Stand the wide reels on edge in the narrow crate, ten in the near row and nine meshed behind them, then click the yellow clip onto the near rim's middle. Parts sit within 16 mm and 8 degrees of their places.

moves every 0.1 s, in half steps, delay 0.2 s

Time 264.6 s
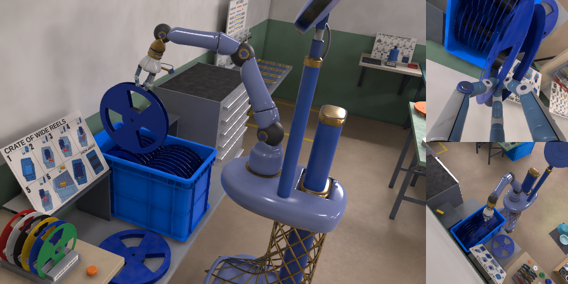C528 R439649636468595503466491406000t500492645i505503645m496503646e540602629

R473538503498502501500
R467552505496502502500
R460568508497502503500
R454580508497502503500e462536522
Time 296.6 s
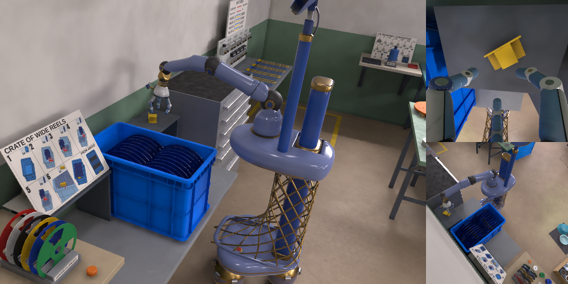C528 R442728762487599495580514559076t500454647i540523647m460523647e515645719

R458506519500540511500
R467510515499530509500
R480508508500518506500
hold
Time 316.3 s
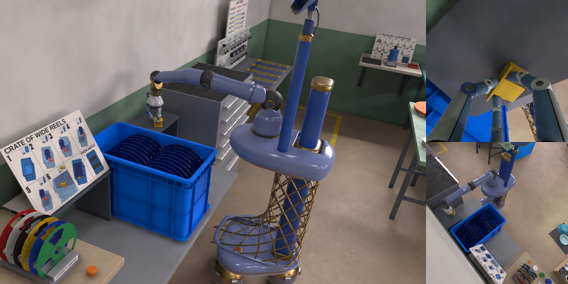C528 R439741757497600499600503510030t500493647i526515647m472516646e510662718

Rt500509495i486493494
Rt500509496m514491495
Rt500508496i488492495m514491495
hold
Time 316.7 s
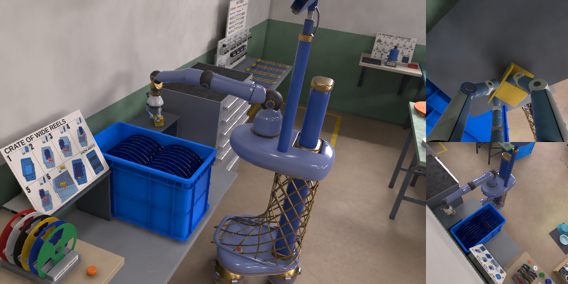C528 R439741757498600499600503510020t500497644i520512645m476514645e510662718

hold
hold
hold
hold
hold
Ri488491495m513491494
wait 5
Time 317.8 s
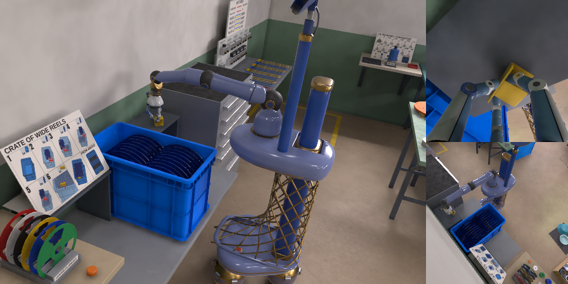C528 R439741757497600499600503510020t500496644i520512646m476513646e510662718

Ri489490494m513490493
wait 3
R501476497
R501448493496498500500
R509426473480492504500
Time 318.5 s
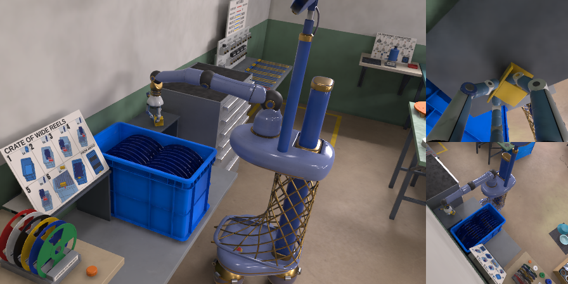C528 R439741757497600499600503510020t500496645i520512646m476513645e510662718

R518420452464486506500t499508496
R524426430448482514500e525428509
R528438418441480524500
R529448417440482533500
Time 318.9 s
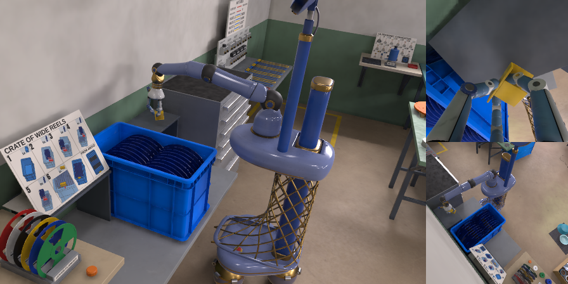C528 R440728751496599486599506514020t500496645i520512646m476513645e512652719

R529452422443486542500
R527460433446492549500
R527468444453498555500
R526476457460504561500t499508496i490490495m513490494
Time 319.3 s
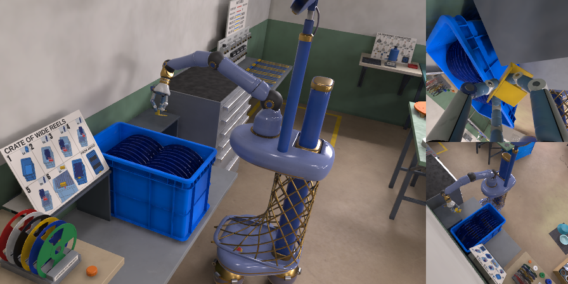C528 R445716733479582447592535518020t500496645i520511645m476512645e520635722

R524486469467512563500
R522498485474520564500
R520506501482528563500e530514555
R516518519490536560500e520532556
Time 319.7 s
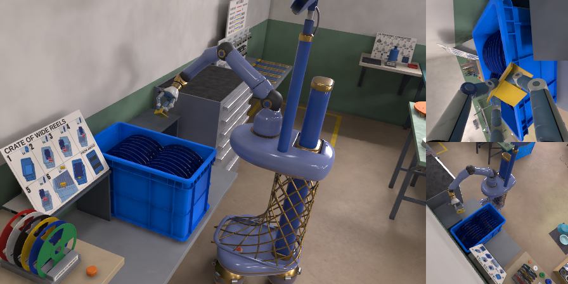C528 R450710723450549429569573501020t500495645i520511646m476512645e531626731

R514528535495544558500t499509495m512491494e514550561
R511540554504550552500e507566562
R508548568510554546500e501580558
R507556581514558535500e498584548
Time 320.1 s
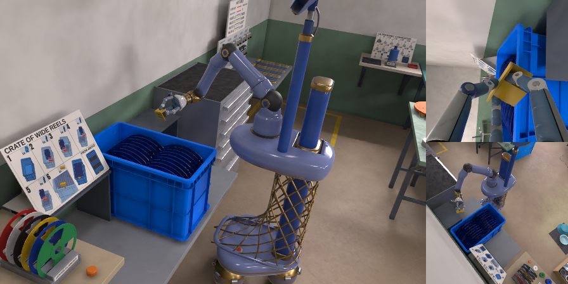C528 R452712726420514442529594483020t500495645i520511646m477512645e535632743

R503560589517560526500
R502558581515552516500
R501550568513542510500
R500540549510530504500
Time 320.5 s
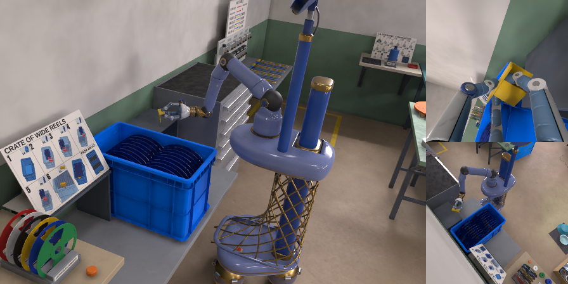C528 R452721741404495473498599486020t500495645i520511646m477512645e535648753

R499532530507520501500
R499520513
R500506504500504500500
Rt499510495i491490495m512490494
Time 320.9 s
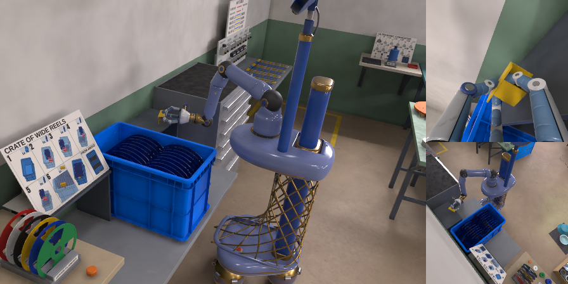C528 R452731755401489500489599497020t500495645i520511646m477512645e535659756

hold
R500502500
R502512499500500504500
R504520500497500510500
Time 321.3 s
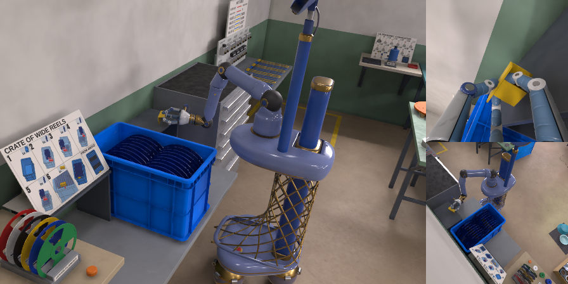C528 R452732755401489502489599497020t500495645i521510646m477512645e534660756

R503520501
R500516500
R499512498
R500508500
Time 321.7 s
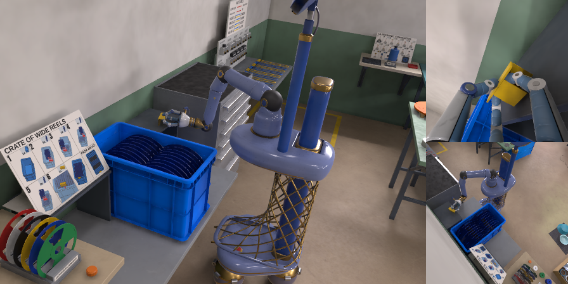C528 R453735756401485502485599496020t500495646i521510646m477512645e534665757

hold
Rt499509495i492491496m511489494
hold
hold
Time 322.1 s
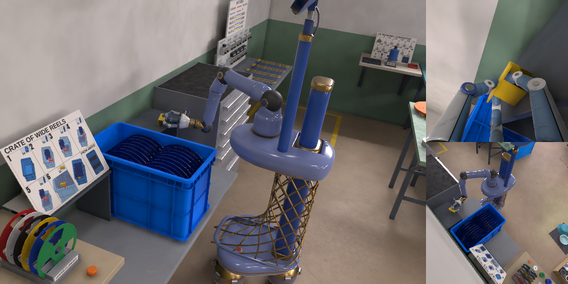C528 R453737755401485502485599496020t500495646i521510646m477512645e534667757

Rt500505497i496496498m506495497
Rt500501500i499500500m500501500
Rt500499500i501501500m499501500
Rt500499500i501501500m499501500
Rt500498500i502501500m498501500
Rt500497500i502501500m498501500
Rt500486500i508506500m491506501
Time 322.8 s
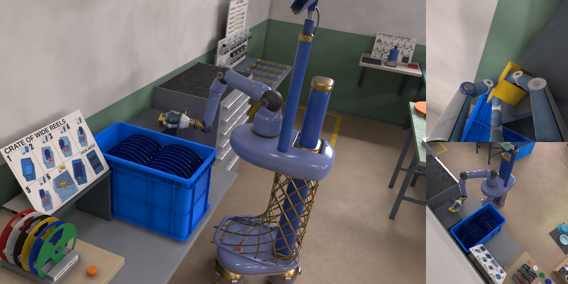C528 R453737755401485502485599496023t500493646i522510646m475513645e534667757

Rt500476500i512509500m487509501
Rt500476500i512509500m487509501
Ri507505500m492505500
Rt500493500i502502500m498502500
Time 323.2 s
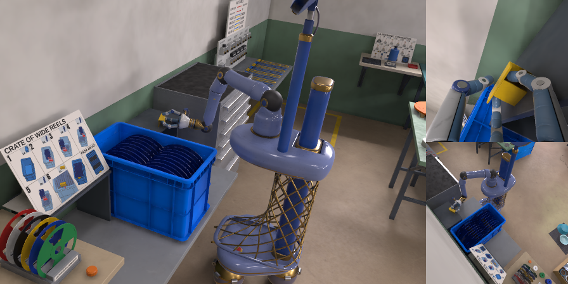C528 R453737755401485502485599496043t500480646i529515646m468517646e534667757

Rm501500500
Rm503499500
Rm504498500
Ri500501501m504497500
Rm504497500
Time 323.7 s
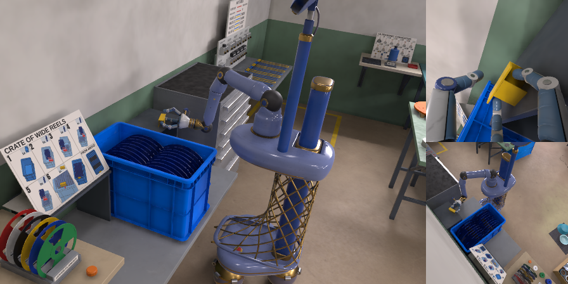C528 R453737755401485502485599496063t500464646i535519646m462522646e534667757

Rm504497500
Ri500501500m504498500
hold
hold
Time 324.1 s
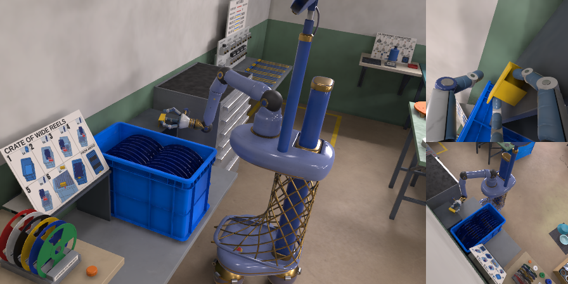C528 R453737755401485502485599496060t500464646i535520647m467519646e534667757

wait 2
R508500499t500493500i506505499m494504500
R518500497t500487500i513509499m489506500
R527498498t500487500i516511499m488507500
R536498499i515511499
R542494498t500496500i511509498
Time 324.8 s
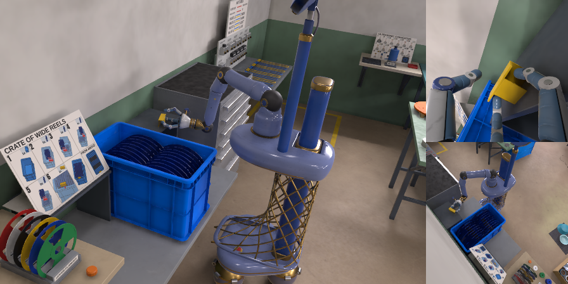C528 R454737755401485502485599496069t500458646i539522647m465520647e535667757

R543486494501498502500
R530474479i498498500
R516462464i492494501e496466491
R509444442i490493501e490450480
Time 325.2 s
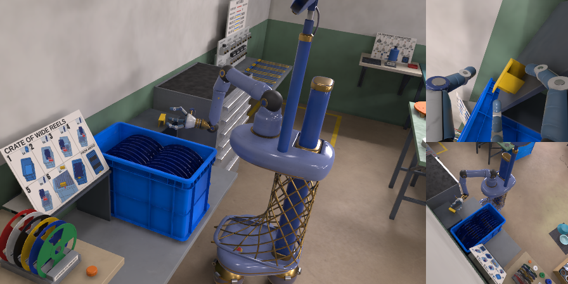C528 R463735754401485502485599497093t500450646i554533645m457525646e537664759

R509430425i492495501
R512422416
R512420416
R511418414
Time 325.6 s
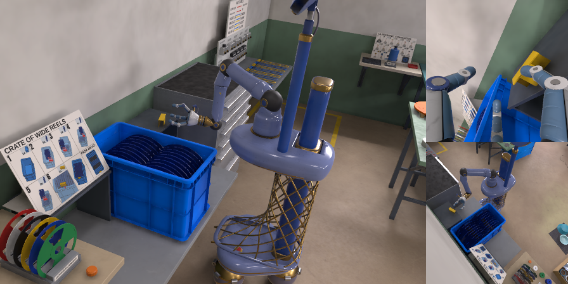C528 R466724743401485502485599497086t500450646i546527646m457525646e536654756

R511422418499492498500
R506438439502474488500
R500456461503456480500
R496476484506444472500
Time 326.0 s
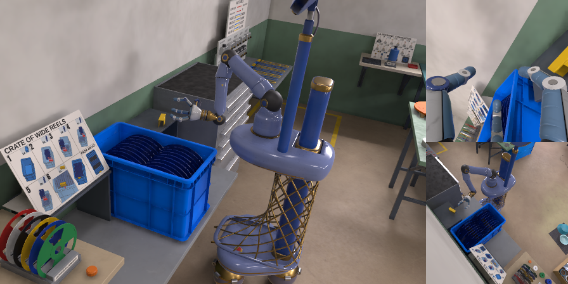C528 R468708726401486500486599496085t500449646i544526646m457525646e537639749

R492490501509438468500
R489498511515438468500
R489500515518438469500e509470475
R488500513520438470500e490486476
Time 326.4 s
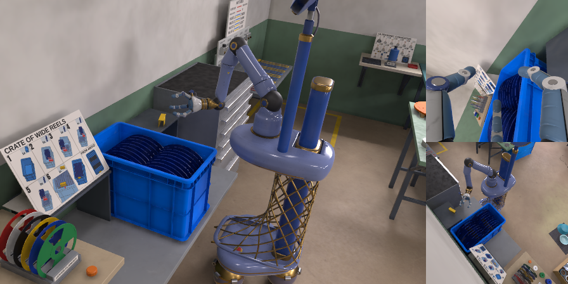C528 R468702719406504465505600498085t500449646i544526647m456525646e546621742

R487500511526438473500
R487500511527438476500
R487500511529438480500
R485504510532440483500
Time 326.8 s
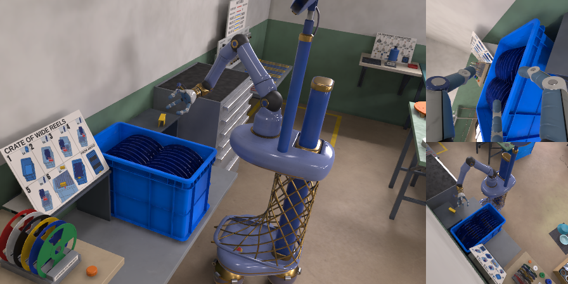C528 R466703721434529431522596519085t500449646i544526647m456525646e545617738

R485504510533440485500
R485504510532438489500
R485506512535438495500
R486510514534440499500
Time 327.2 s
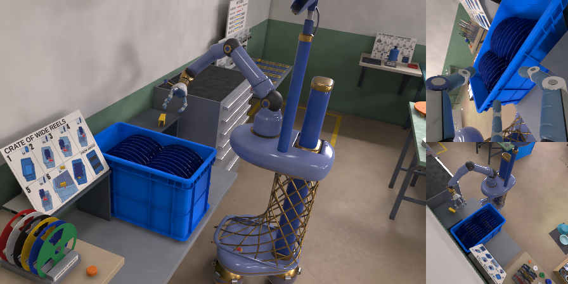C528 R465704723473552419519585549085t500449646i544526647m456525646e535624735

R486510514533438502500
R487512516533438506500
R486514519533438508500
R487516522531438513500
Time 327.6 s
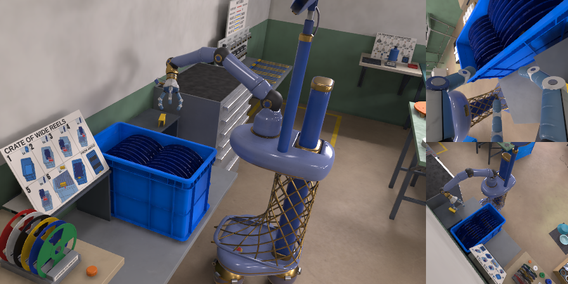C528 R463706727508572431493570571085t500449646i544526647m456525646e524636731

R486518525530438516500
R488520529527438519500
R488522530526438522500
R489526537523438525500
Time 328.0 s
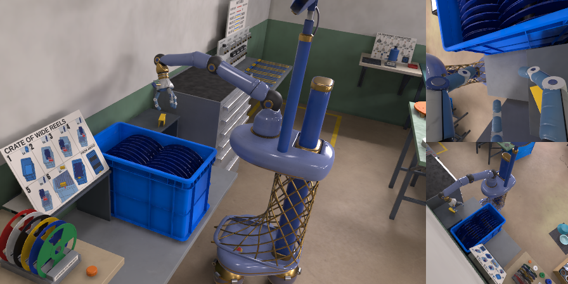C528 R460709733527587458455550574085t500449646i544526647m456525646e517645725

R488528541522436528500
R489528548519436531500
R490530549515438533500
R491528549510446530500
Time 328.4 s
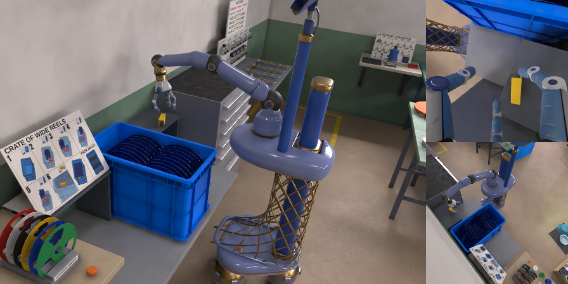C528 R457715741524596485419528552085t500449646i544526647m456525646e517641720

R491526542506454526500
R494520533504466520500
R496516523503476514500
R499508513501488508500
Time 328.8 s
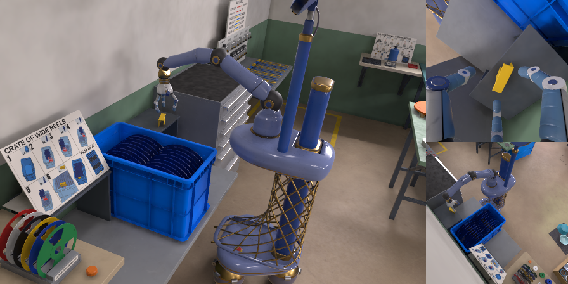C528 R454720752506600499402507518085t500449646i544526647m456525646e521633721

hold
hold
hold
R496510500500498500500t500505500i496497500m504497500
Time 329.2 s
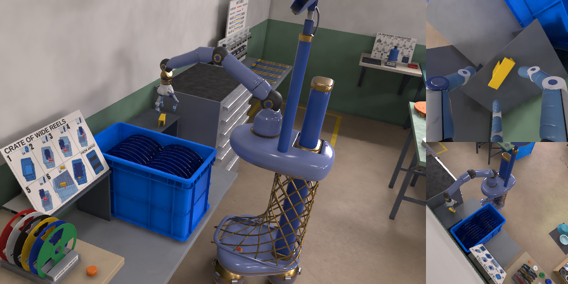C528 R454723755500600500400500507085t500449646i544526647m456525646e523632723

R488520503
R481532506500498500500t500505500i496497500m504498500
R479542506500498500500t500505500i496498500m504498500
R482550503t500505500i496498500m504498500
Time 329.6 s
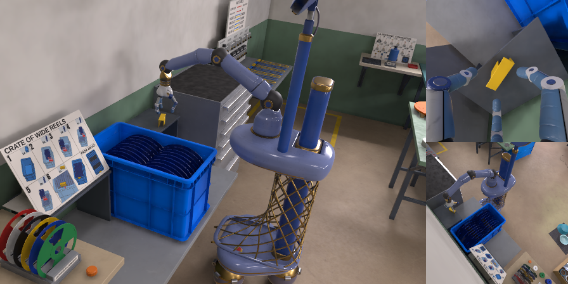C528 R452725755500600500400500506077t500454646i541523647m459523646e522634724

R488552503501498502500t500502500
R496546501t500506499i491495499m509495499
R500538500t500501500i498499500m502499500
R500528500500500500500t500507499i492496498m508496498
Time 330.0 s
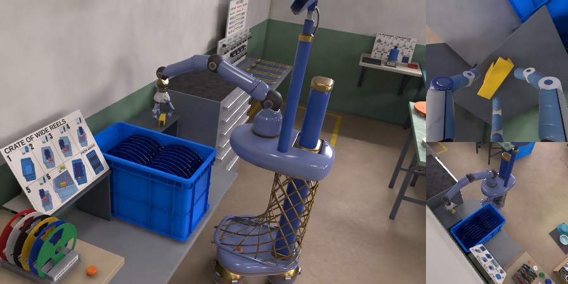C528 R449736756500600500400500505068t500458646i537521647m463521647e518642725

R500520500t500498501i503501501m498502501
R500510500
Ri504502501m496502501
hold
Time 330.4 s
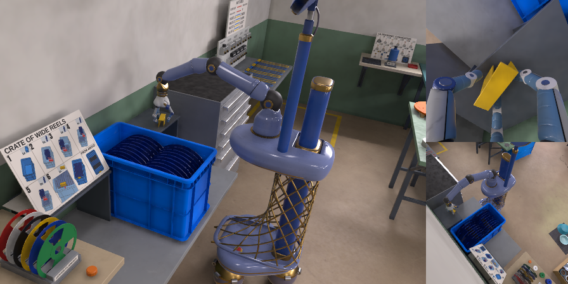C528 R449741756500600500400500505059t500461646i532519646m468519646e517646726

hold
Rt500503500i497499500m503498500
Rt500506500i495498500m504497500
Rm504497500
Rt500506500i496497500m505497500
Rt500506500i496497500m505498500
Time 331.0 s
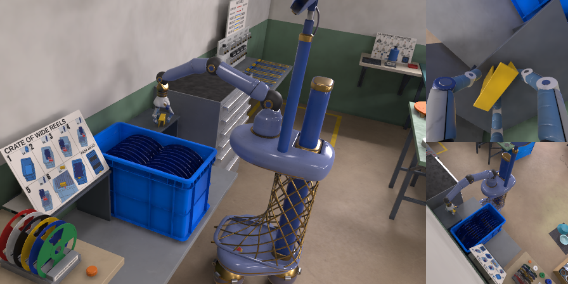C528 R449741756500600500400500505061t500461647i533519647m467519647e517646726

Rt500506500i496497500m505498500
Rt500506500i495497500m505498500
Rt500506500i495497500m504497500
Rt500506500i495497500m504497500
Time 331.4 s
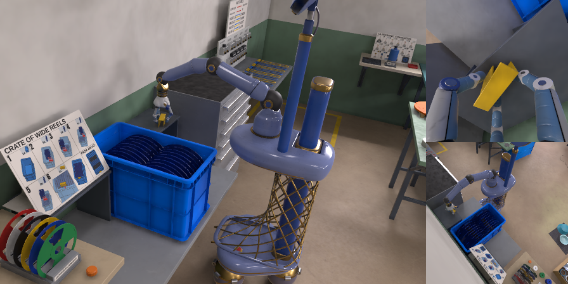C528 R449741756500600500400500505047t500469647i528516647m472516647e517646726

Rt500501500i495497500m504497500
Rt500500499i495497499m500500499
Ri494496499
Rt500511496i491494496m510494496
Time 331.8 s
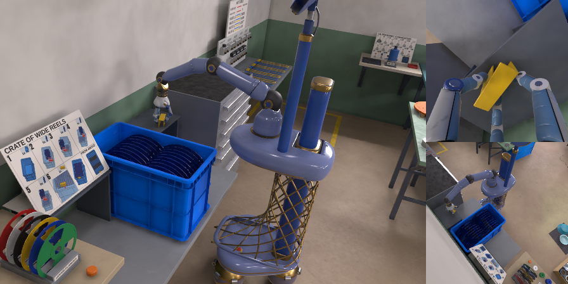C528 R449741756500600500400500505040t500473648i524515647m476515647e517646726

Rt500527488i474484484m528483484
Rt500538478i463477469m540476469
Rt500541474i464474466m536475468
Rt500542472i478474476m521475478
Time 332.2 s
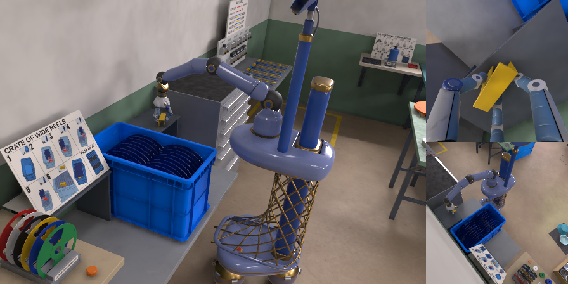C528 R449741756500600500400500505030t500473647i517513645m483513644e517646726

Rt500540475i474476473m525476475
hold
Rm525476474
hold
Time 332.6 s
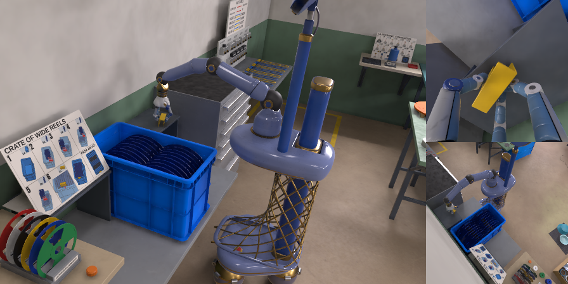C528 R449741756500600500400500505019t500474646i505512640m495513640e517646726

R502496499
R509472496500496500500
R518442491500494500500
R529408482500488500500
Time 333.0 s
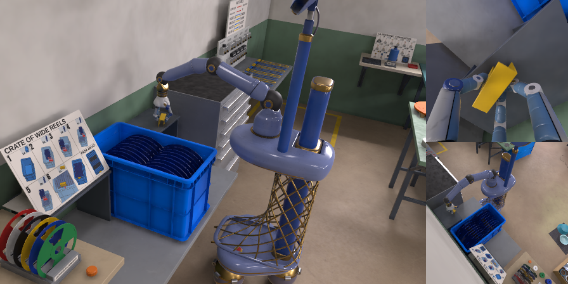C528 R449741756500600500400500505019t500474646i505513641m495513640e517646726

R539390469500478500500
R554402440503458501500
R561430411503440503500
R565456388504428505500
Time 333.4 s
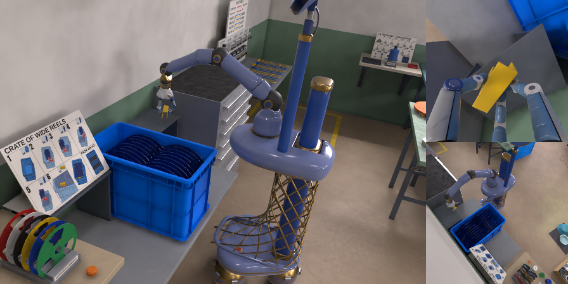C528 R454724752499600500400499495019t500474646i505513641m495513640e524630723

R565472382506422504500
R565480377507420501500
R565482377507418501500
R565482377508420503500m525475472
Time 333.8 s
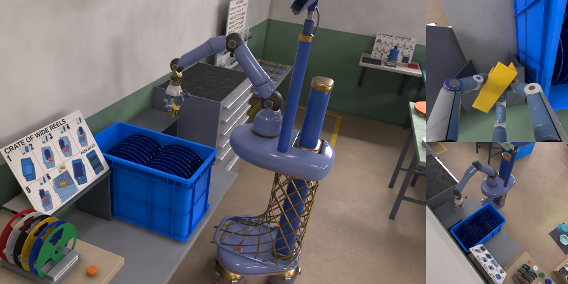C528 R467714732494600503414496449019t500474646i505513641m495513640e539610713

R565480377508420503500
R565482377509420501500
R563486378511420500500
R563492376513422501500
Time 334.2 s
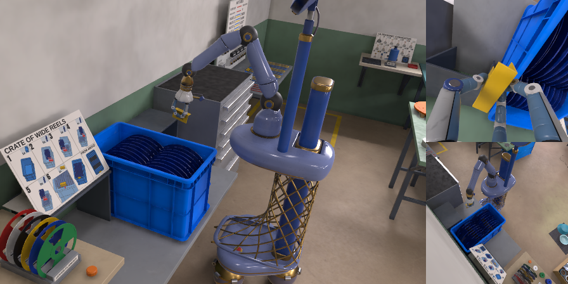C528 R480710706489599504456499410019t500474646i505513641m495513640e552599704

R564500373514422503500
R564508373514422503500
R562512374516424502500
R561512372518424502500
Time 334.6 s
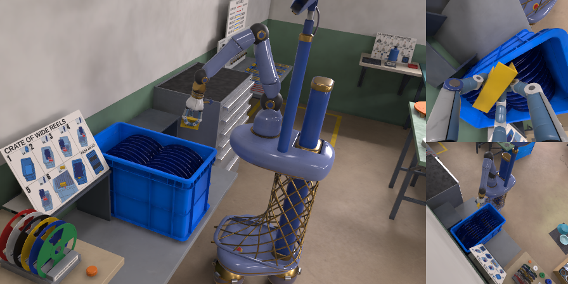C528 R493708680484598507512509401019t500474646i505513641m495513640e563594695

R561512372518424502500
R562514374520426501500
R562520381520428501500
R554536403515442500500
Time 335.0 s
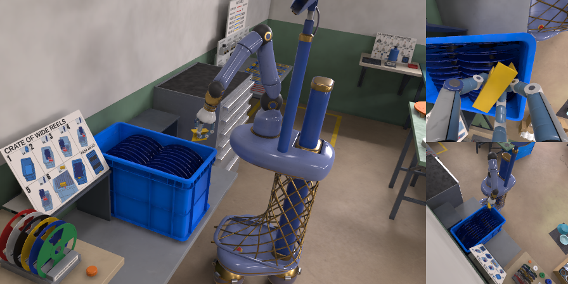C528 R506710654478597509561521424019t500474646i505513641m495513640e564593687

R545548430511460500500
R534548456506476498500
R524538473502486499500
R513520489500494500500
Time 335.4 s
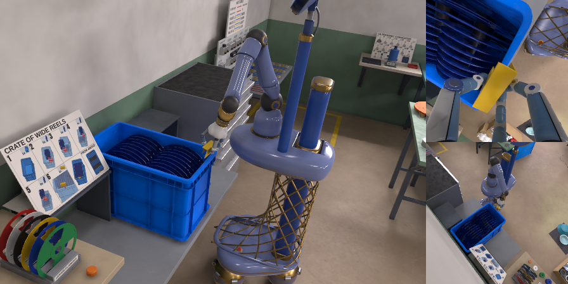C528 R516716635473596511585529457019t500474646i505513641m495513640e557598677

R505506496
hold
hold
R483500500503502503500
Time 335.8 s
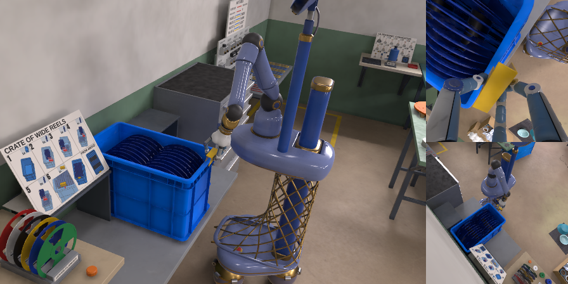C528 R520723629472596511589530465019t500474646i505513641m495513640e553600672

R471504498509504507500
R476510499
R491514499
R498516501
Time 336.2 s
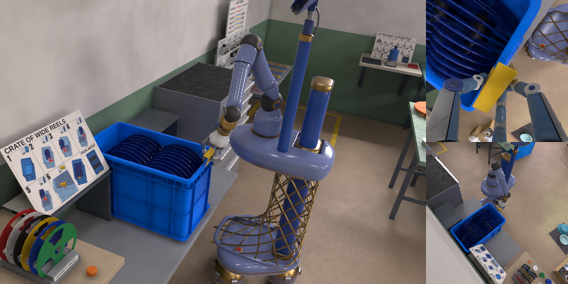C528 R516723629470594515588533465019t500474646i505513641m495513640e552602671

R498520501
R494514502
R489506504
R490502506499500496500
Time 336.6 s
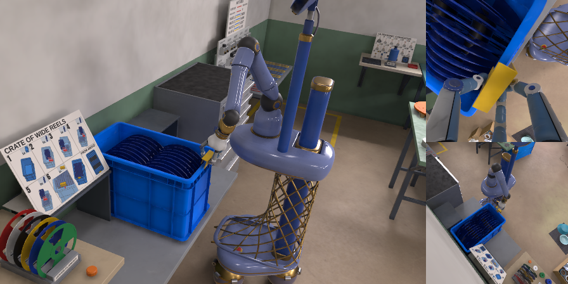C528 R516727629470594515587534465019t500474646i505513641m495513640e549604668

R491502504496500489500
R491504504492500480500
R491508504489500472500m525474471
R491516504488500470500e456520537
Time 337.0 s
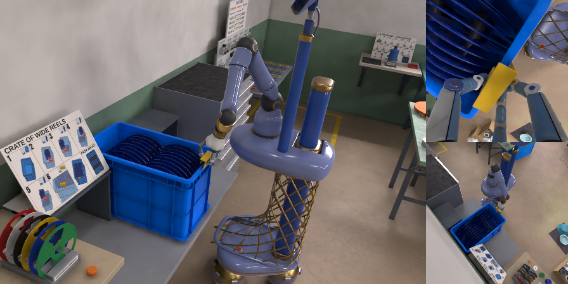C528 R514728630475596513589528464020t500475646i505513641m495513640e547605670

R494520502489500472500e455524533
R497512499491500482500e470518523
hold
Rt500539476m525475473
